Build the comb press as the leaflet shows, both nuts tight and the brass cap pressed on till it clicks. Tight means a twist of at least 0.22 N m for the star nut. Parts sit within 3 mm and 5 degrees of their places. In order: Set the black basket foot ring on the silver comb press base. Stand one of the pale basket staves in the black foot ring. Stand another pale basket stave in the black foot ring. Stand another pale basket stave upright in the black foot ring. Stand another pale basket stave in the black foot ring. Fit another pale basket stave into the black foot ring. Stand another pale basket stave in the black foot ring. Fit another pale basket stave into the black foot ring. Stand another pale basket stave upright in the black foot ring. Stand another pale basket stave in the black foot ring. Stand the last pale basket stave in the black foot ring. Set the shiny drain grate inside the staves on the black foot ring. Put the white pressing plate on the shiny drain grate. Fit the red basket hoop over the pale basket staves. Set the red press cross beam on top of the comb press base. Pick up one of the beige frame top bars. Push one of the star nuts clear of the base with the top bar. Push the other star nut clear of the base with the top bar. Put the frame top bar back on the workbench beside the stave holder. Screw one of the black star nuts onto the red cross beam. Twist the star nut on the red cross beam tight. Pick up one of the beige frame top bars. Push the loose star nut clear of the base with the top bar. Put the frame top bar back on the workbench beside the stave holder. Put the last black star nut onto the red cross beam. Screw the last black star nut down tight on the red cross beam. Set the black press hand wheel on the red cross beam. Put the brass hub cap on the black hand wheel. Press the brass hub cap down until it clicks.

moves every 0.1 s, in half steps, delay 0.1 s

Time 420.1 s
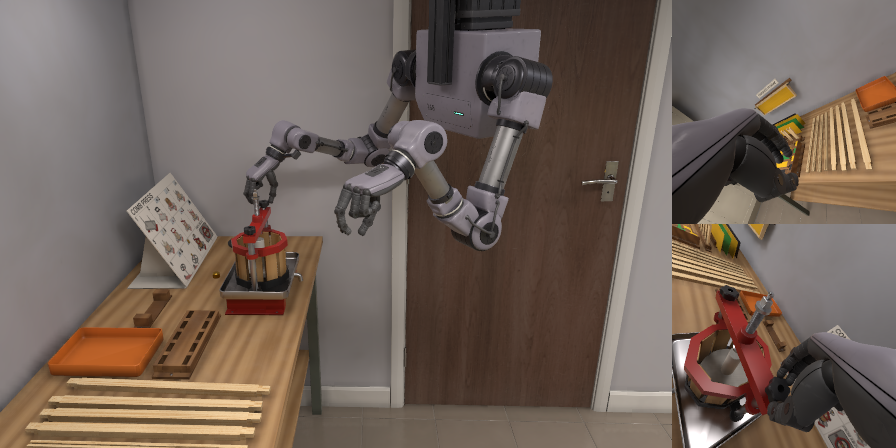C521 R442634663500600501414501449033t515521624i523571625m505569625r488543556l472540550e530608713 L509597505477595481586529542022t515472624i522434626m505435625r489460566l473463560e582619556

Rt500498500i500502500m500504500r500499502l500499502
Ri500501500m500504500r500498506l500499504
R500492500r500497507l500499505
R500478500i500501500r500498506l500499505
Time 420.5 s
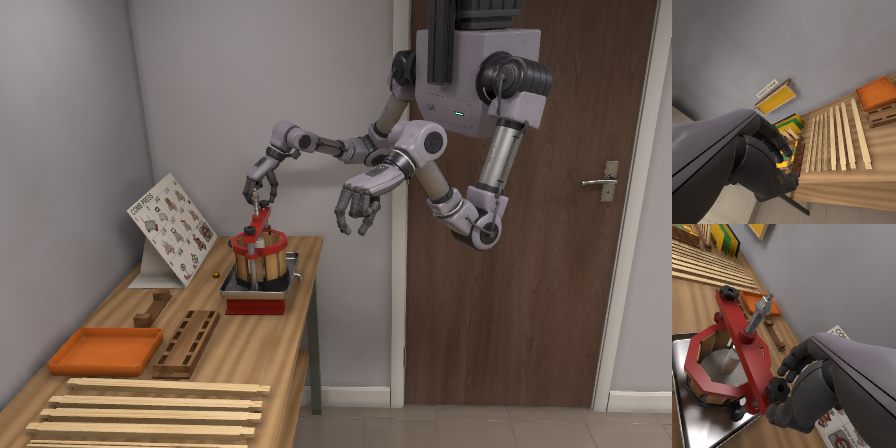C521 R442634663500600501414501449040t515519624i523574625m505574625r488541560l472539553e530608713 L509597505477595481586529542022t515472624i522434626m505435625r489460566l473463560e582619556

R498468499r500500504l500499504
R494464498r500500503l500499504
R494472498
Rr500500501
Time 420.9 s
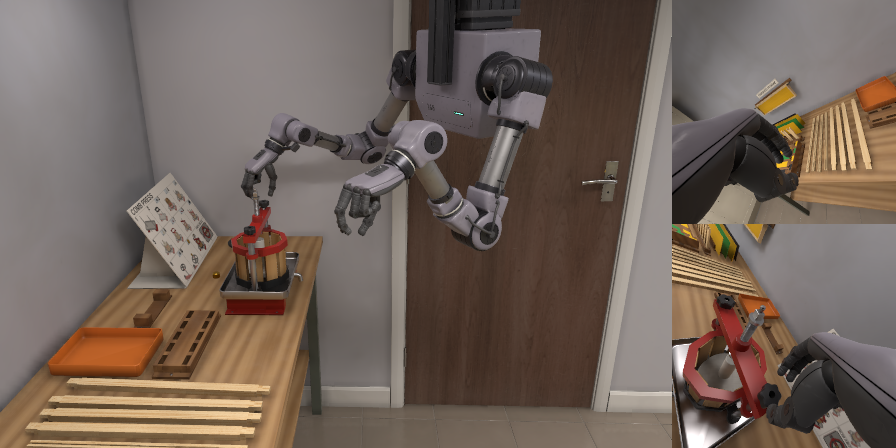C521 R441628663500600501414501449041t515519624i523574625m505575625r489540565l473538559e528606715 L509597505477595481586529542022t515472624i522434626m505435625r489460566l473463560e582619556

R500498500
hold
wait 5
R503502500i500501500
Rt500496501i501506501m500495498
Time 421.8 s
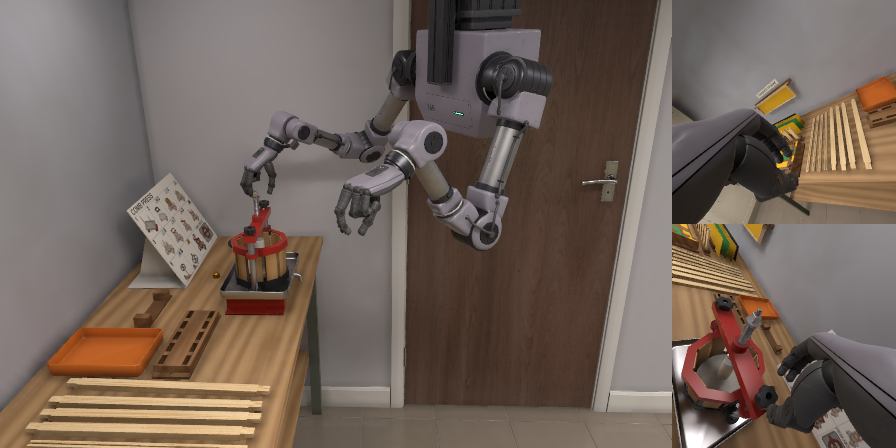C521 R441627663500600501414501449041t515519624i523574625m505575625r489540566l473538559e527606715 L509597505477595481586529542022t515472624i522434626m505435625r489460566l473463560e582619556

R500500500t499486502i501516502m500479485
Rt500476501i502522501m500473469
Rt501477499i502520499m500477456
Rt501483497i502514497m500489469
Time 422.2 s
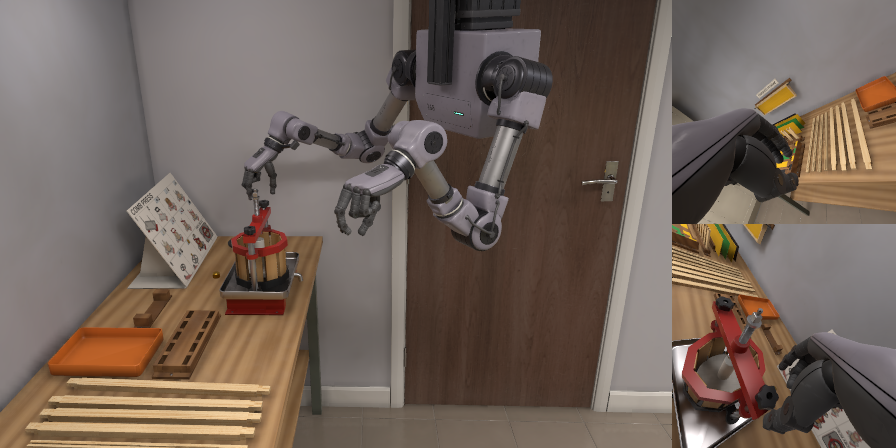C521 R441627663500600501414501449052t514505626i524590627m505554609r489540566l473538559e527606715 L509597505477595481586529542022t515472624i522434626m505435625r489460566l473463560e582619556

Rm500497486
Rm500499494
Rm500500496
Ri500501500
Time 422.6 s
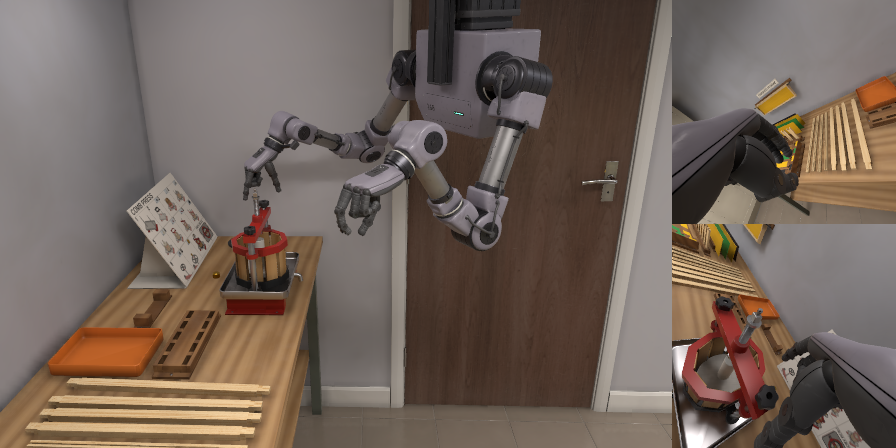C521 R441627663500600501414501449070t515489623i526604624m505543578r489540566l473538559e527606715 L509597505477595481586529542022t515472624i522434626m505435625r489460566l473463560e582619556

Rt499506501i499493501
R500504500t500510501i499490501
R500506500t500512501i499488501
R500508500t500511500i499490500
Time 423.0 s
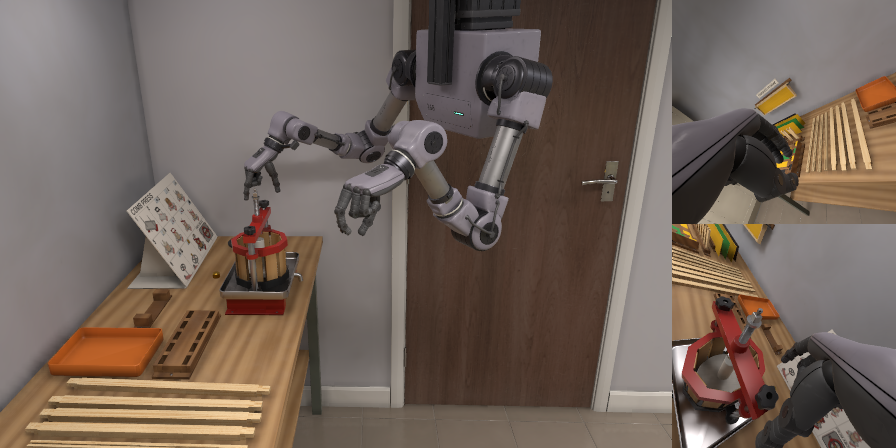C521 R441627663500600501414501449062t515494624i525598625m505543575r489540566l473538559e527606715 L509597505477595481586529542022t515472624i522434626m505435625r489460566l473463560e582619556

R500508500t500511500i499489500
R500508500t500511500i499489500
R500508500t500511500i499489500
R500508500t500511500i499489500
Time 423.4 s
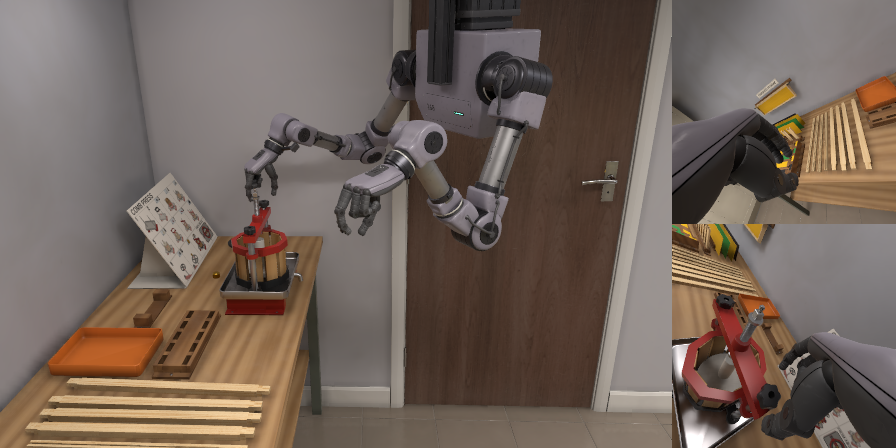C521 R441629663500600501414501449041t515508624i524584625m505543575r489540566l473538559e528606715 L509597505477595481586529542022t515472624i522434626m505435625r489460566l473463560e582619556

R502508501t500502500i500497500
R502508501t500511499i499489498m500500497r500500498l500500498
R500508500t500498500i500498500m500500499r500500501l500499500
R498508499t500501500i500498500r500500501
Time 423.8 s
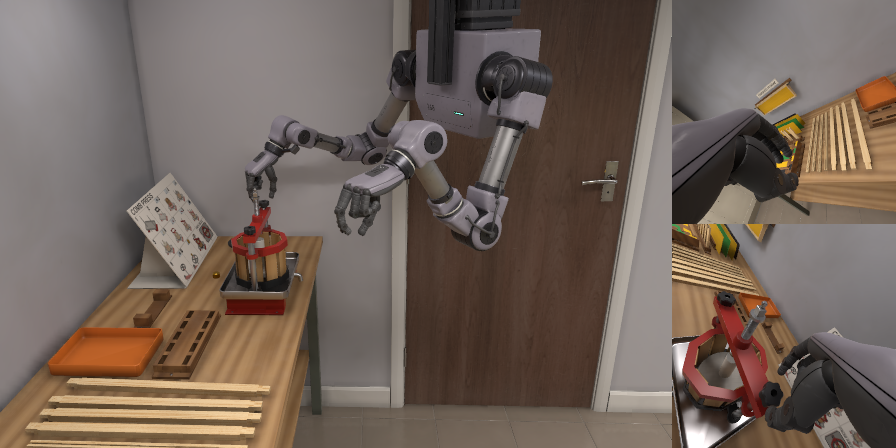C521 R441630663500600501414501449029t515516624i523576625m505543575r489540566l473538559e528607714 L509597505477595481586529542022t515472624i522434626m505435625r489460566l473463560e582619556

R500508500t500499500i500501501m500500501r500500501l500500501
R500508500t500513498i499489498m500500499r500500498l500501499
R500508500t500501500i500501500m500500501r500500499l500501500
R500508500t500500501r500500501
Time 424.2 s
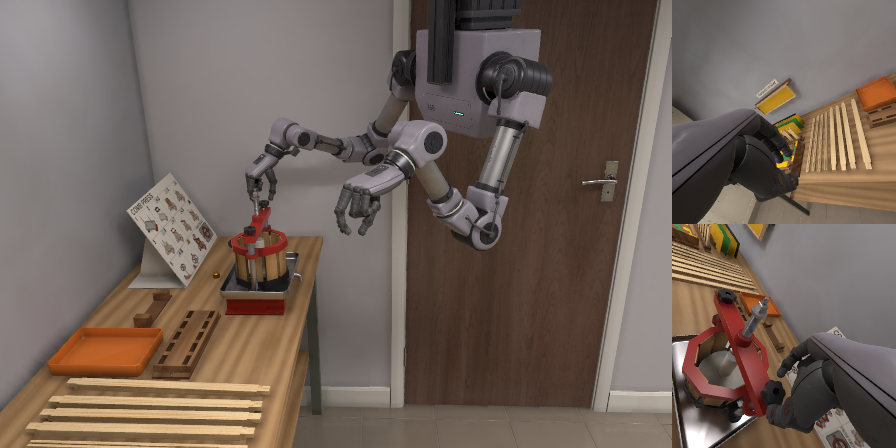C521 R441632663500600501414501449021t515521624i522569625m505543573r489540566l473538559e529608713 L509597505477596481586529542022t515472624i522434626m505435625r489460566l473463560e582619556

R500508500t500499501m500500501r500500501l500499501
R500508500
R500508500
hold
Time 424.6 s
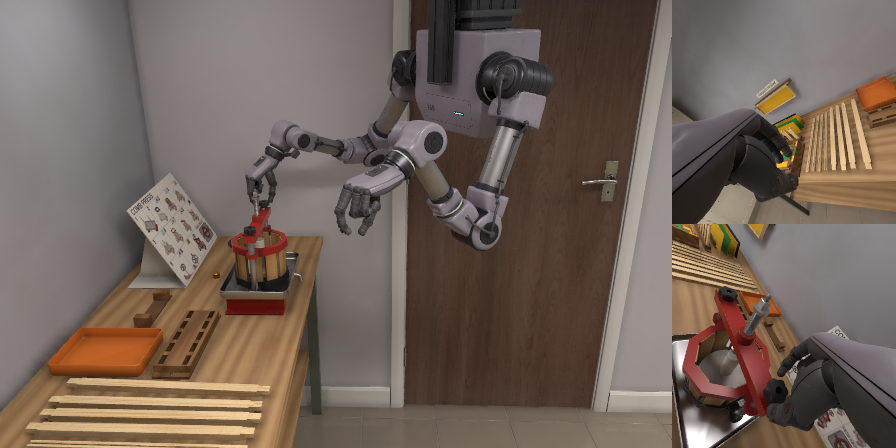C521 R441634663500600501414501449024t515520625i523573625m505543574r489540566l473537560e530608713 L509597505477595481586529542022t515472624i522434626m505435625r489460566l473463560e582619556

hold
hold
hold
R502500497
R513498480t500501499
